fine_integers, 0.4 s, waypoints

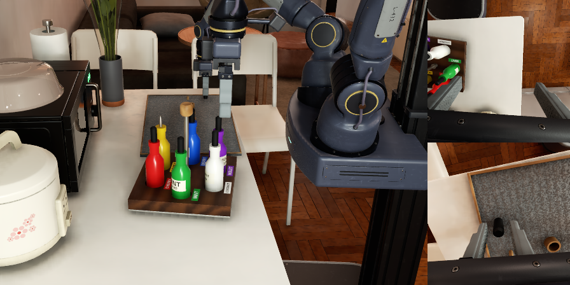R 424 -533 780, 0 0 -100, -3 100 0, 34. L 349 382 1110, 0 0 -100, 0 100 0, 110. Base. Camera 348 1308 1474, 2 -90 -44, -100 -3 2
42386,-53302,78019,398,-31405,-55,3376,34914,38175,110999,0,-31396,-11,11000,0,0,0

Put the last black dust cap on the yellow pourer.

42416,-53260,77721,401,-31408,-54,976,34905,38177,111000,0,-31401,4,11000,-12,-6,1
